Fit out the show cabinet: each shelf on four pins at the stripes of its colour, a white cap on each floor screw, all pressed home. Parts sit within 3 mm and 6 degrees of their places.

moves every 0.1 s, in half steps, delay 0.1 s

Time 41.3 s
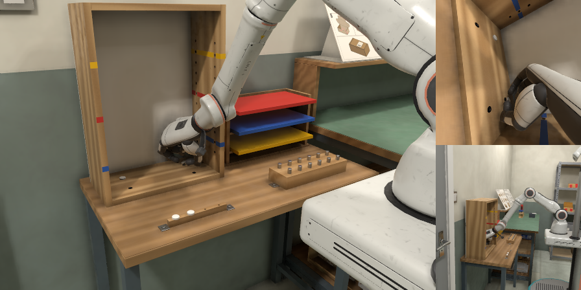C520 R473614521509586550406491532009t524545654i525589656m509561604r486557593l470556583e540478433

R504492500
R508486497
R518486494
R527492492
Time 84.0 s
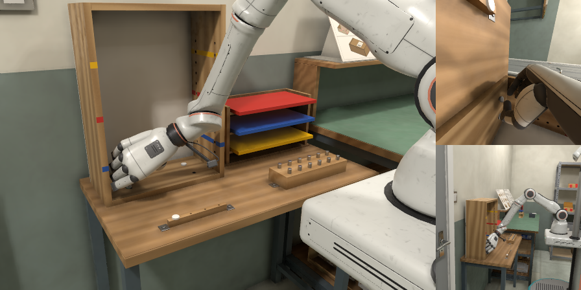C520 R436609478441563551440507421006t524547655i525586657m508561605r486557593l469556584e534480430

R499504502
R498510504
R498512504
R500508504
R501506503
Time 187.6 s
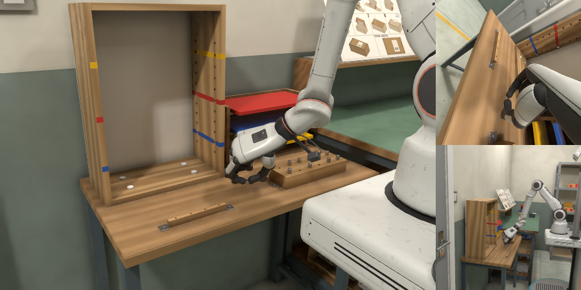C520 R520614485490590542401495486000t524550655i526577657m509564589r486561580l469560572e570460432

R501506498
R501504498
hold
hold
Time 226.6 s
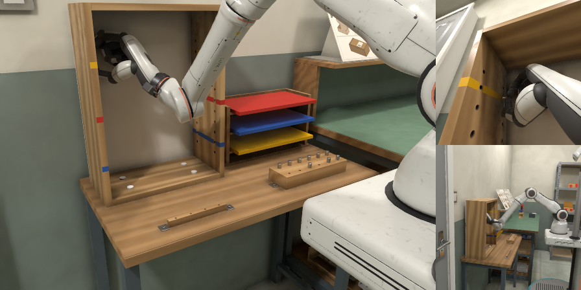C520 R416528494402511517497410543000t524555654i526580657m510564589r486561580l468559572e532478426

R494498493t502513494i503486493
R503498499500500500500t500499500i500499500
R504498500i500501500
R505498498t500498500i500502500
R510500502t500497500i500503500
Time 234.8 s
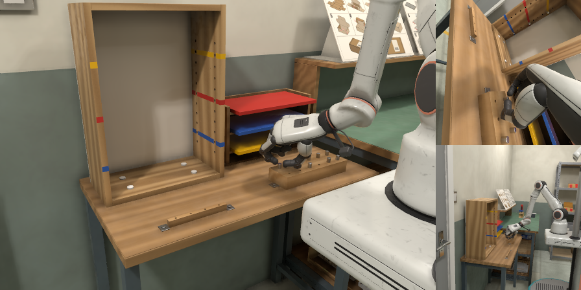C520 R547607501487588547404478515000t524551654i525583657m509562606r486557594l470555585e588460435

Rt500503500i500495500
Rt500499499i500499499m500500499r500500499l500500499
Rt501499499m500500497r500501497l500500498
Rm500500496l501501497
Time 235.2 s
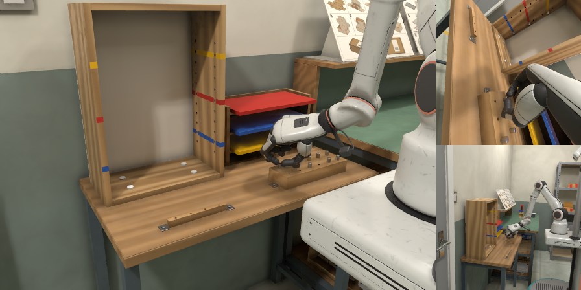C520 R547607501487588547404478515000t524553655i526580657m509562605r486557594l470555585e588460435

Rt500502500i500498500m500500496r500501497l501501497
Rt500502500
Rr500500498
Rm499500499l500500499
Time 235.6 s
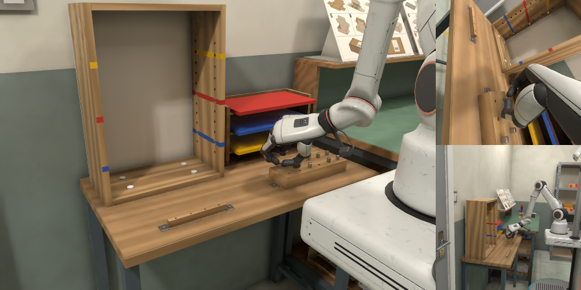C520 R547607502487588547404478515000t524553654i526580657m509562601r486558590l470556581e588460435

R500498500
R500494500
R501488498
R501482498
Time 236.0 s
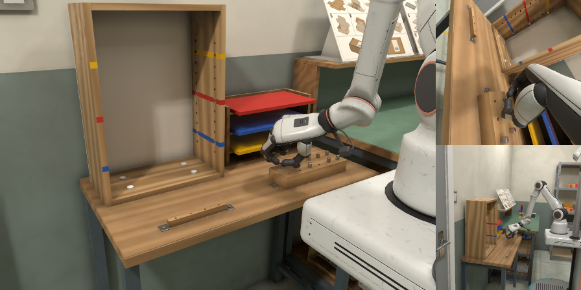C520 R547606502487588547404478515000t524553655i526579657m509562600r486558589l470556580e588459435

R500472500498502504500
R496466498494504508500
R484468491491508516500
R468472484485510524500
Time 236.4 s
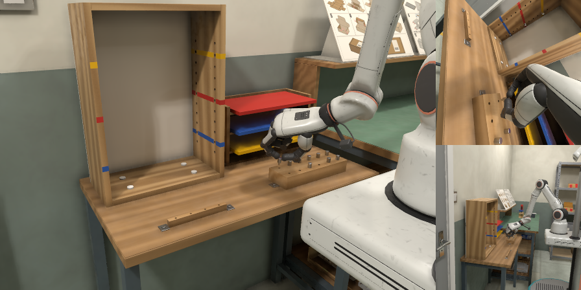C520 R546601502485588545405475517000t524553655i526579657m509562600r486558589l470556580e588456431

R447478477482510527500
R431484473479510528500
R419492465478508530500
R414494463478508530500
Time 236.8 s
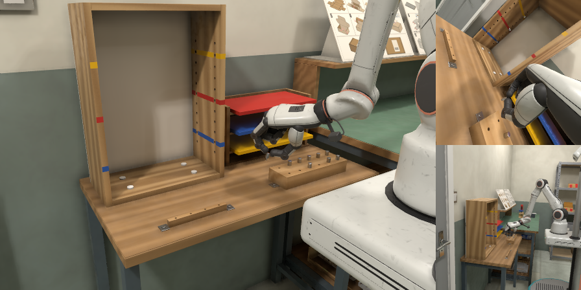C520 R535596497472589535412461529000t524553655i526579657m509562600r486558589l470556580e586456431

R408496461478508530500
R406498460478506530500
R404500459478504530500
R405500462479504528500
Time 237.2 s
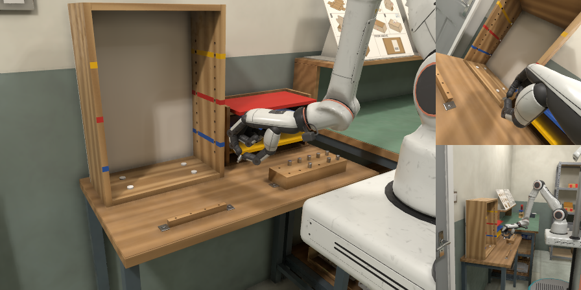C520 R514595488454586522424449541000t524553655i526579657m509562600r486558589l470556580e577460434

R404500465477506527500
R405500468477506527500
R403500473477504527500
R401500477477504527500
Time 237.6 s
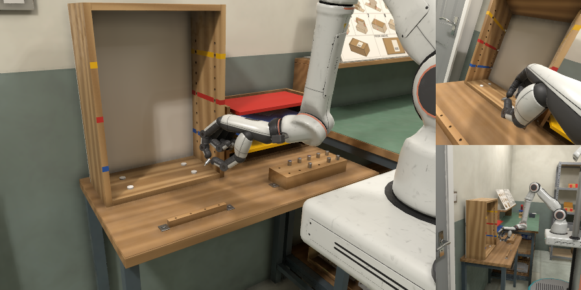C520 R492595480438578510437443553000t524553655i526579657m509562600r486558589l470556580e564466437

R396500484477506527500
R398500489477506527500
R400500494477506529500
R403498498477506529500
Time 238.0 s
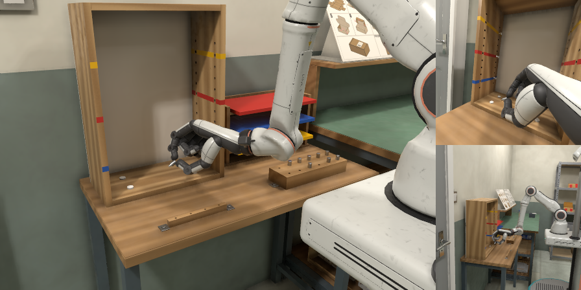C520 R468595476424565499450443565000t524553655i526579657m509562600r486558589l470556580e549475437

R408500497475506528500
R415500496475506528500
R426502494477506527500
R439502491479506524500
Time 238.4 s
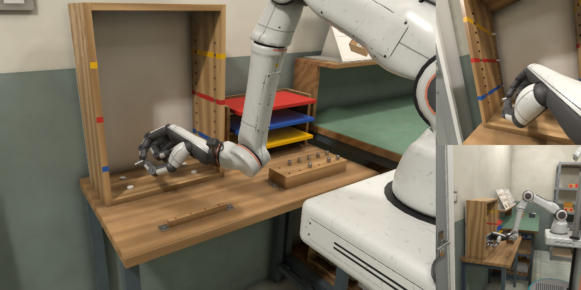C520 R447594475412546490464448578000t524553655i526579657m509562600r486558589l470556580e536487436

R456502492482506521500
R471502492487504516500
R483502493
R490498493498502504500
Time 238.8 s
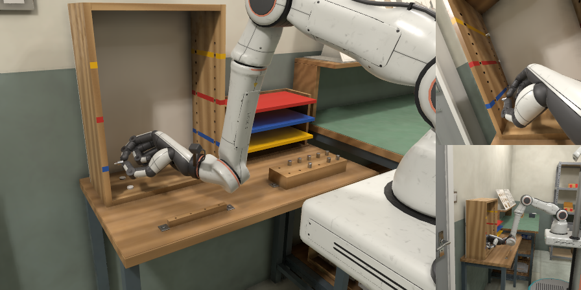C520 R436594473406531487474455585000t524553655i526579657m509562600r486558589l470556580e528495434

R495496496
R497498497
hold
hold
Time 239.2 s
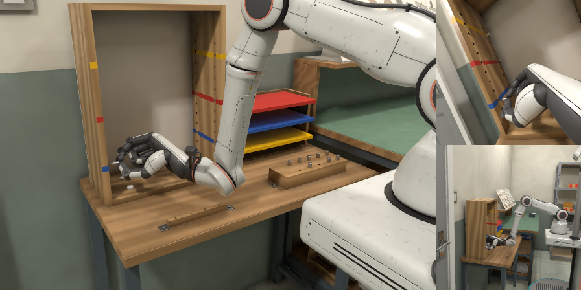C520 R434594472405529488475455586000t524553655i526579657m509562600r486558589l470556580e526496432

hold
hold
hold
R504496500
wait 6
R498494499501494498500t501505498i501496498
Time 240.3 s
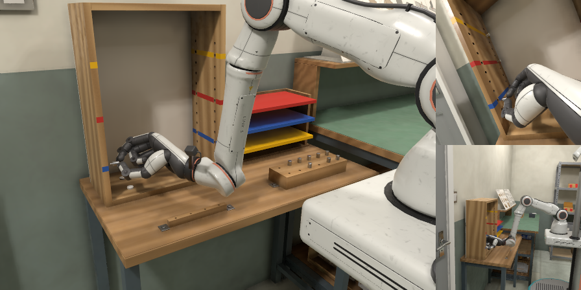C520 R434594472405529488475455586000t524553655i526579657m509562600r486558589l470556580e526496433

R496492498502490494500t502509496i502492496m500500497r499501498l500500498
R496492498t502513493i502488493m500500496r499500496l500501497
R497496497i502488493m500500496r500501496l501501497
R496498494m500500496r500501496l501501497
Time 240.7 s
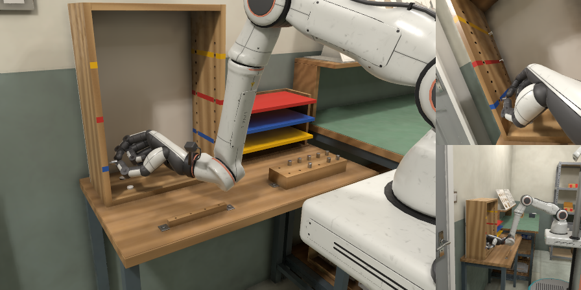C520 R433593471407532484470455584000t525553655i526579657m509562597r486558586l469557578e528495433

R493498495t501513494m500500496r500501496l501501497
R492498492m500500496l500501497
R492500492m500501496r500501497l500501497
R493498491
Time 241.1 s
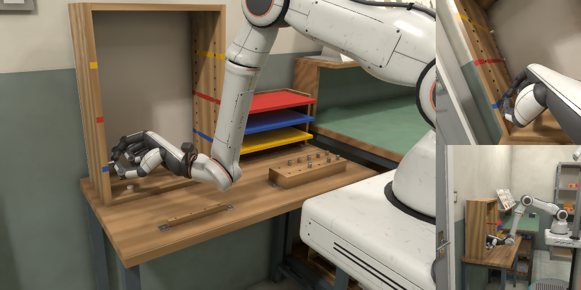C520 R431593470407532484470455584000t525554655i526579657m509562592r486559582l469558574e527495432

R489498489m500501498r499502498
hold
hold
hold
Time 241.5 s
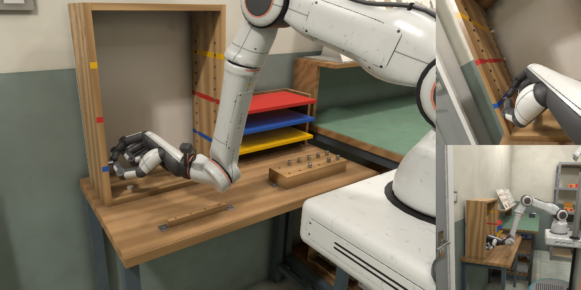C520 R430593470406532484471455584000t524554654i526579657m509564589r485561580l469559573e526495431

R491498490t503515492i503485491
R488500486t504523487i505477486
R487500486t504525486i505475484
R485500485
R487500486
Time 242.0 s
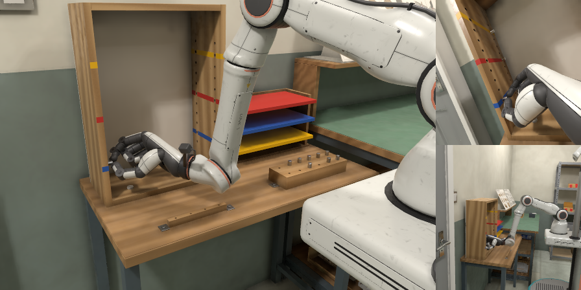C520 R430593469406531485471455584000t524554654i526580657m509564589r485561580l469559573e525495431

R487498484
R486498483
hold
hold
R495498491t502513494i502486493
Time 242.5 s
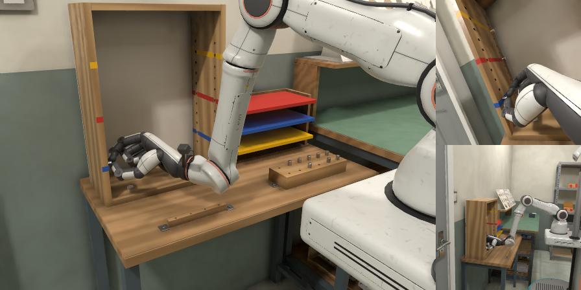C520 R430593469406531485471455585000t524554654i526580657m509564589r485561580l469559573e525495431

R501498498500500500500t501500500i500499500
R504498502t500499500i500501500
R504498500t500498500i500502500
R508498501t500497500i500503500
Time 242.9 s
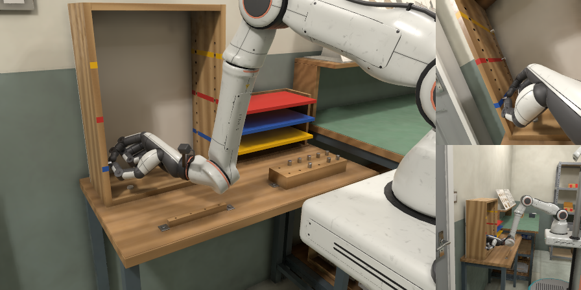C520 R430593469406531485471455585000t524554654i526580657m509564589r485561580l469559573e525495431

R514500502t500496500i500503500
R519504497t500492500i499508500m500499506r500499502l500499502
R516508487i499506500m500498510r500497509l501497508
R508508486500500500500m500498511r500499507l500499506
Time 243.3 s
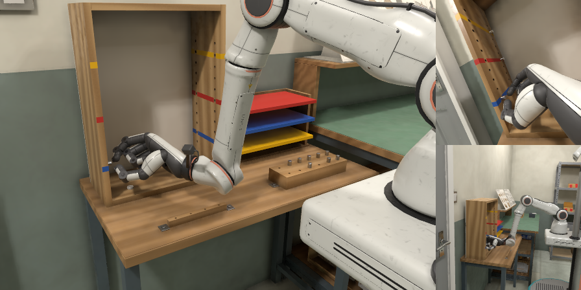C520 R433594469406532485471456585006t524547654i526587657m509563593r486560581l469558574e526495432

R501506487m500500508r500499504l501499503
R498502490m500500503r500500503l500500502
R494498493m500500503
R491496492m500500503r500500503l500500504
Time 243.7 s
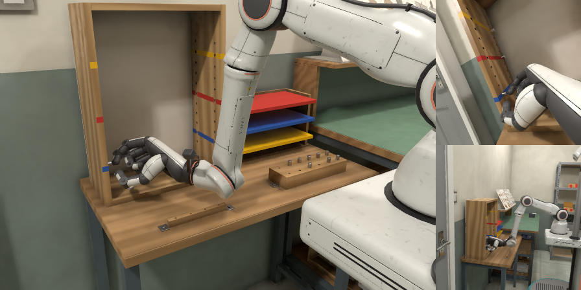C520 R432596467406532485471456585009t524544654i525589657m509562602r486558588l469556580e525496431

R488498488r500500503
R483498484r500500503l501500502
R479498482l501500502
Rr500499502l501499501
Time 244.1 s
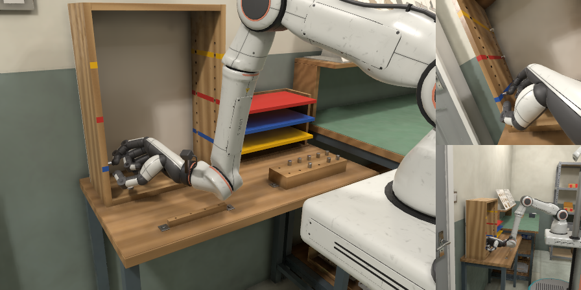C520 R432596467406531486473456586009t524544654i525589655m509561605r486558592l469556583e524497430

Ri499501503l501499501
R483496484
Ri499501504
R485496485
R492496492503498499500
R502498501501500498500i499501504
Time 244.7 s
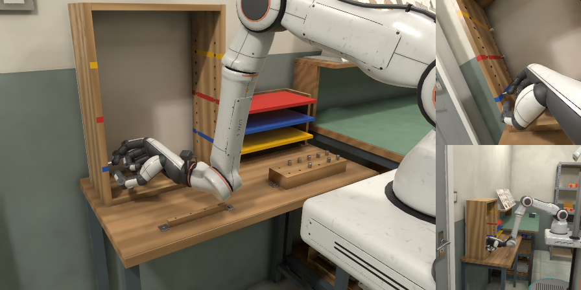C520 R432596467406531486473456586010t524544654i525589655m509561605r486557594l470555584e524497430

R506498502i499501504
R509498504t501503500i500499502
R519498511503498497500i501497499
R534496517508498492500t501509497i502490494m500500497r500500497l500500498
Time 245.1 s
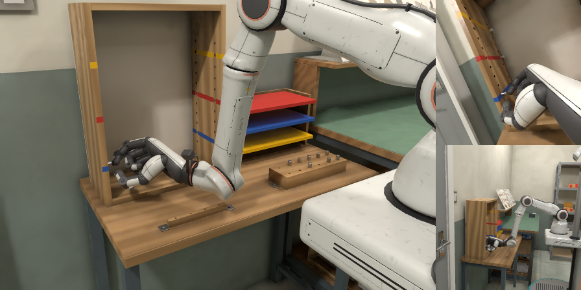C520 R433596467406532486473456586008t524546654i525589659m509561605r486557594l470555584e524496431

R555492519513500484500t502513495i503485492m500500495r500500496l501500496
R572492516518500477500t500498500i499500500m500500501r500500501l500500501
R589492516520498474500t500499501i500499501m500500501r500501500l501500500
R600494517521498472500t498493503i498507504m500500503r500500503l500500502
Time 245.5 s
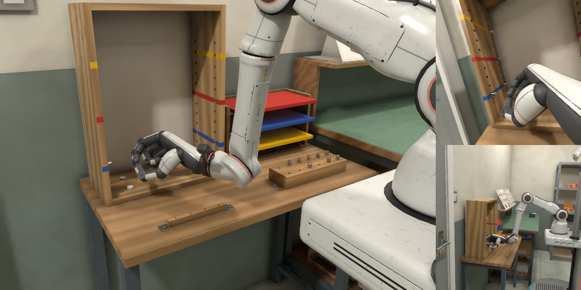C520 R446596472411545491467451581000t525552652i526580654m509561603r486557592l470555583e532489434

R607494515522498475500t499498502m500500502l500500501
R607494513519496476500
R605496514518498477500
R604496516518498477500
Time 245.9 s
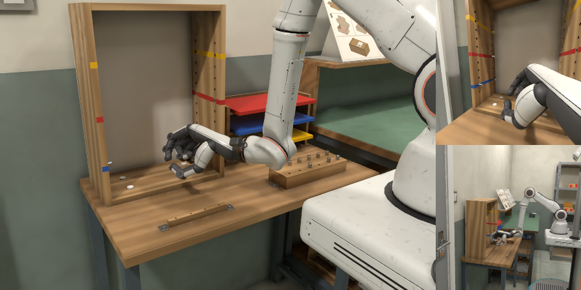C520 R470596476422562499456447572003t524549655i525584656m509561605r486557594l470555584e546478438

R602496520517498477500
R603494524519498476500
R603496529519498476500
R599496534518498477500
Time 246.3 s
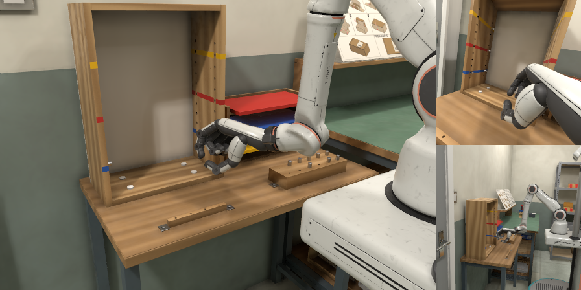C520 R493596481434575509447445564003t524549655i525584656m509561606r486557594l469555585e561469439

R597494537517498477500
R599494538517498475500
R598494540520496474500
R596496541517496475500
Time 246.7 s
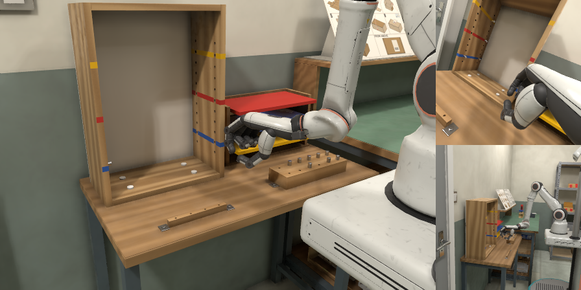C520 R515596490448583519436447556003t524549655i525584656m509561606r486557594l469555585e575463437

R595496543517498475500
R597494544518498473500
R595496543519498471500
R593498542520496469500
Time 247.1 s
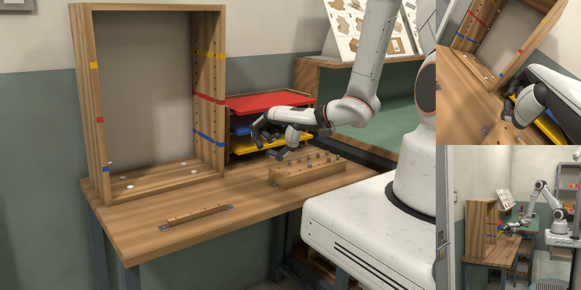C520 R537595499464588530426453548003t524549655i525584656m509561606r486557594l469555585e586458434

R590502539518496468500
R588504538518496468500
R575510532518494468500
R556516526515492470500
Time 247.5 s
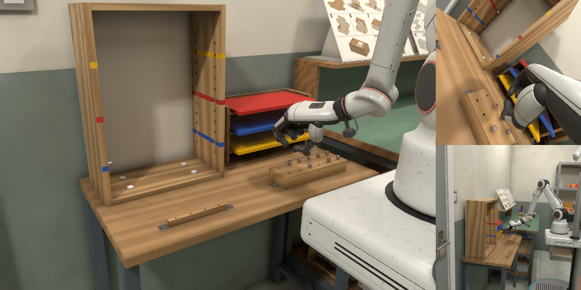C520 R557597509482589542415465539003t524549655i525584656m509561606r486557594l469555585e594456431

R533520514511492474500
R517520507508494482500
R506516502505496489500
R501512498
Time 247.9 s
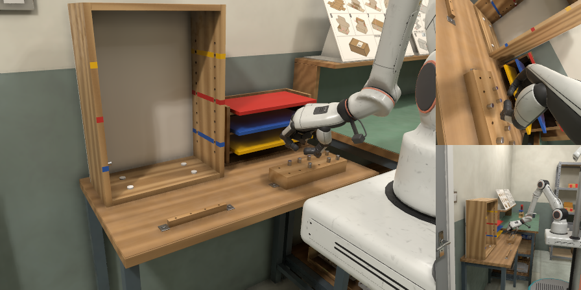C520 R564601512494588548408477532003t524549655i525584656m509561606r486557594l470555585e595457432

R499506497
hold
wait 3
R499500497
R497500497
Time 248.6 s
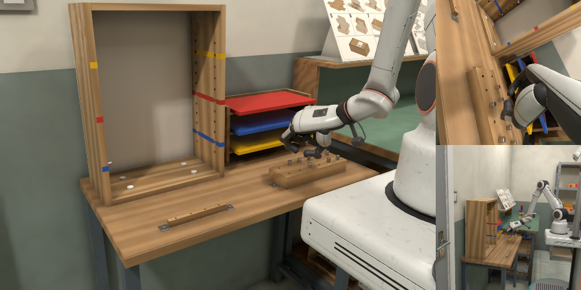C520 R564602512495588548408478531003t524549655i525584656m509561606r486557594l470555585e595458433

hold
hold
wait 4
R503508499
R503516499
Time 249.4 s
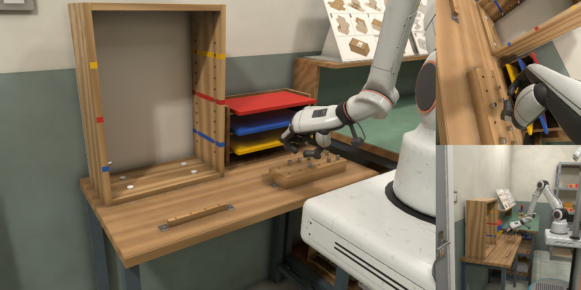C520 R564603512495587548408478531003t524549655i525584656m509561606r486557594l470555585e595458433

R502518501
R500512500500502500500
R501508498
hold
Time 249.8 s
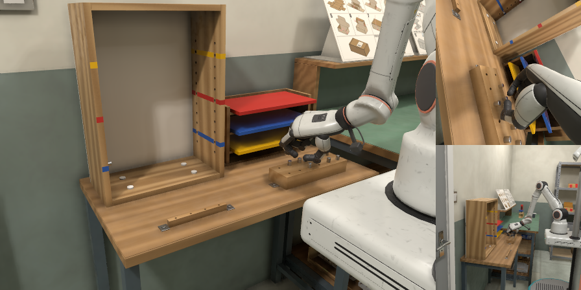C520 R564606512495588548408478532003t524549655i525584656m509561606r486557594l470555585e595461436

R501500498
hold
Rt500506500i500495500
hold
Rt500506500
Rt500504500i500499500
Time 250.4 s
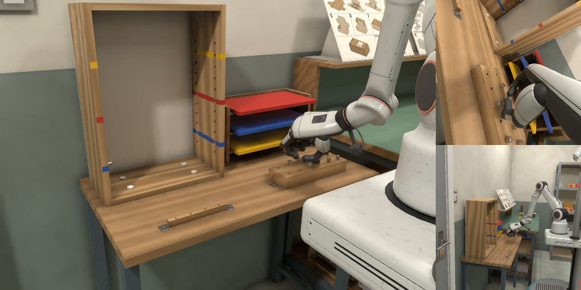C520 R564607512496588548408478532000t524553655i526581657m509561605r486557594l470555585e595461436

Rt500500499i500498499m500501499r500500499l501500499
Rm500501497r500501497l501501498
Rm500500496r500501496l501501497
Rt501501499i501497499l500501497
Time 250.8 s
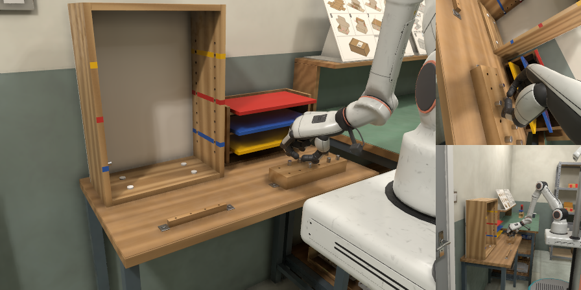C520 R564607512496588548408478532000t524553655i526581657m509562604r486557593l470556584e595461436

Rm500500498r500500498
Rm500500498r500500498
hold
R501498498
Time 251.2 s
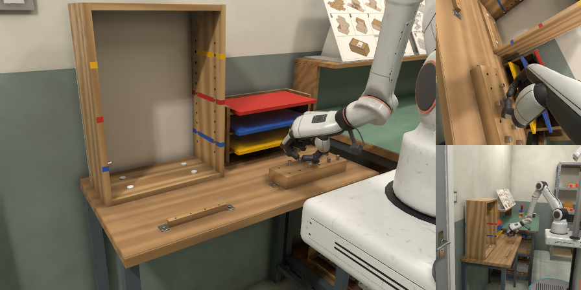C520 R564607512496588548408478532000t524553654i526580657m509562600r486558589l470557581e595461436

R501496498
R501490498
R501484498
R499478497499500502500
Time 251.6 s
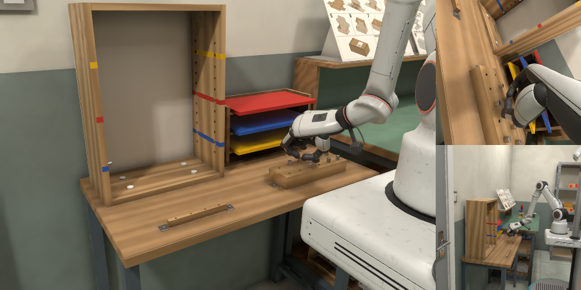C520 R565605512496588548408478532000t525553654i526579656m509562600r486558589l470557581e595460435

R496470498498502506500
R489462495494504513500
R475460487491506520500
R455462478489508526500
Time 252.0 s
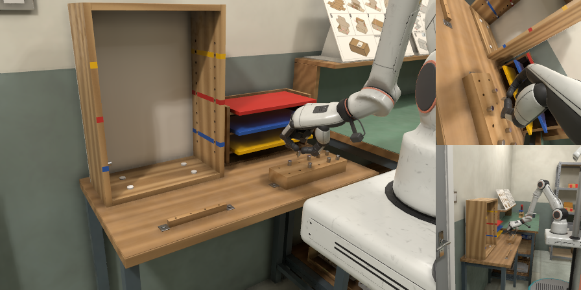C520 R563600511492588546410474534000t525553654i526579656m509562600r486558589l470557581e595457431

R432464471487506531500
R419466465485504530500
R416468462486504529500
R415470459486502529500
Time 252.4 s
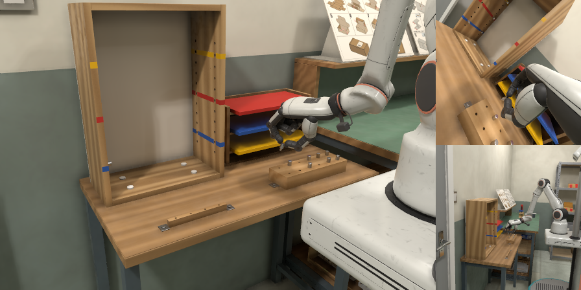C520 R546591504473589537420458543000t525553654i526579656m509562600r486558589l470557581e591454428

R414472461486502529500
R414476461486502527500
R413476460486500527500
R413474460486500527500
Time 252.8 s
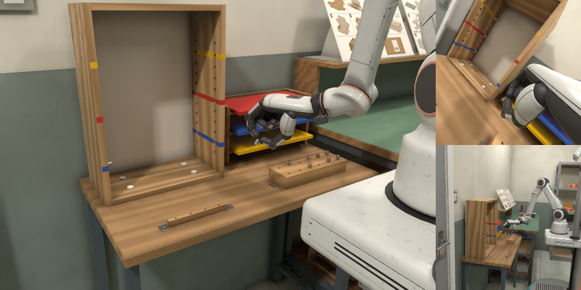C520 R527586495457586528430449549000t525553654i526579656m509562600r486558589l470557581e585453427

R414474463487500525500
R414474463485500524500
R415476464485500524500
R415476466485500524500
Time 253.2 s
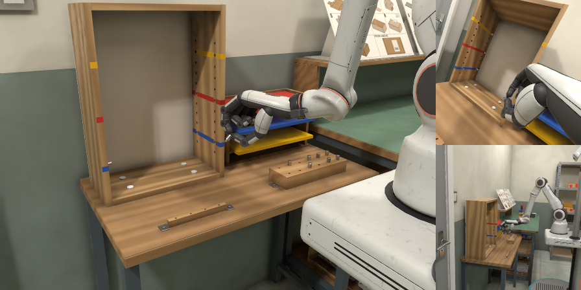C520 R506580487442579519440443555000t525553654i526579656m509562600r486558589l470557581e576453426

R412474467485500524500
R412474471485498524500
R411474475485498526500
R408474480484500526500
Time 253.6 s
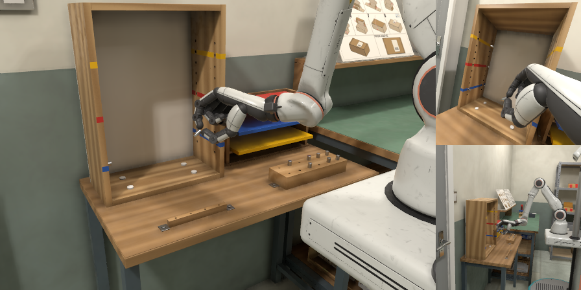C520 R486574480429569509450440562000t525553654i526579656m509562600r486558589l470557581e567455425

R407474484485500524500
R406474490485498524500
R405474492485498526500
R407476493482500527500
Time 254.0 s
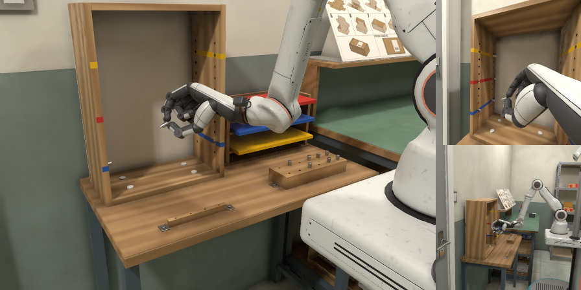C520 R464568476417556500460440569000t525553654i526579656m509562600r486558589l470557581e556459425

R407476493482500527500
R412480493482500527500
R423484493482500527500
R440490492483500523500
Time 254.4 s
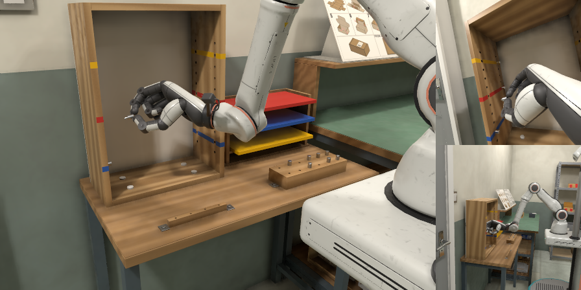C520 R443562474408538492470444577000t525553654i526579656m509562600r486558589l470557581e544466425

R460494492486500518500
R477496492491500511500
R487498494
R493498495499502502500
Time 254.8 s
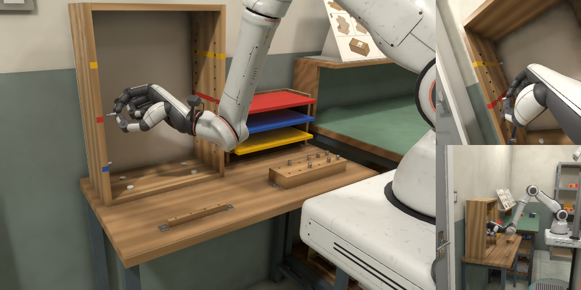C520 R435561472404526489476448582000t525553654i526579656m509562600r486558589l470557581e536472425

R497498497
hold
hold
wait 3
R504498500
